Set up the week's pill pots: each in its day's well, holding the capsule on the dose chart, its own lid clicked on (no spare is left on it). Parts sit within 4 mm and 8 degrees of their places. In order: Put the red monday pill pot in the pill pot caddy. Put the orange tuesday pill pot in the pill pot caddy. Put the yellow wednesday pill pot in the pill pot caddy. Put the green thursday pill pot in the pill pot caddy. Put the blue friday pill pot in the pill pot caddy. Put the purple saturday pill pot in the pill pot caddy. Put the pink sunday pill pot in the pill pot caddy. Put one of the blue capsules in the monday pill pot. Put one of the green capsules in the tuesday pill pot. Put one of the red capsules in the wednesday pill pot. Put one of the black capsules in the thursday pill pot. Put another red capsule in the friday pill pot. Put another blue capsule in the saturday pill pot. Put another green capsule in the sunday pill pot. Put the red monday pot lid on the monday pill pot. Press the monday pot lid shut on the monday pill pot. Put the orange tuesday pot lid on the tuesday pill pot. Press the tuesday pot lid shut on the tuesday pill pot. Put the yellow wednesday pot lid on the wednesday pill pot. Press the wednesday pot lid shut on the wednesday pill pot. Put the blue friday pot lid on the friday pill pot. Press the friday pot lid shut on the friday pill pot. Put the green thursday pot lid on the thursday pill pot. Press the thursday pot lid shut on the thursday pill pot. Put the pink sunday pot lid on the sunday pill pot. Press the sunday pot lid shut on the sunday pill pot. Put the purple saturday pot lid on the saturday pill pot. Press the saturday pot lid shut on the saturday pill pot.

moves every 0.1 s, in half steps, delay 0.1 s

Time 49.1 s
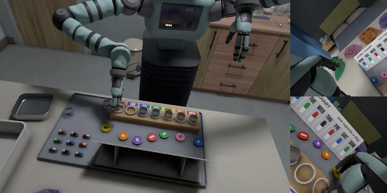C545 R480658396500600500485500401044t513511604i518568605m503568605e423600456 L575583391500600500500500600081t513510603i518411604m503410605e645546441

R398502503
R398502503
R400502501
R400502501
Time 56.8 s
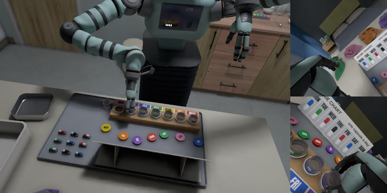C545 R496661398500600500485500401042t512512604i518567605m503567605e430608448 L575583391500600500500500600081t513510603i518411604m503410605e645546441

R427490536e452448561
R415502542
R413510540
R427516534
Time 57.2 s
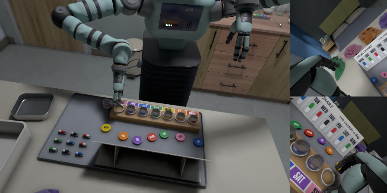C545 R481659405500600499485499401044t512511604i518568605m503567605e420597462 L575583391500600500500500600081t513510603i518411604m503410605e645546441

R451516525
R474512515
R490506506
hold
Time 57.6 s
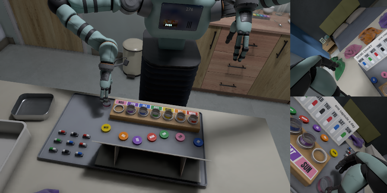C545 R469663410500600500485500401044t512511604i518568605m503567605e416590473 L575583391500600500500500600081t513510603i518411604m503410605e645546441

hold
R502496502
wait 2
R502496502
R504496502
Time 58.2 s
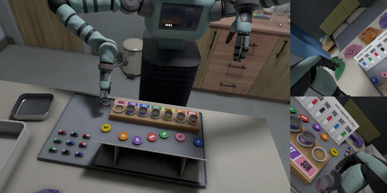C545 R469663410500600500485500401044t512511604i518568605m503567605e415590473 L575583391500600500500500600081t513510603i518411604m503410605e645546441

hold
hold
R500516502
R500534504t500503500i500497500m500497500
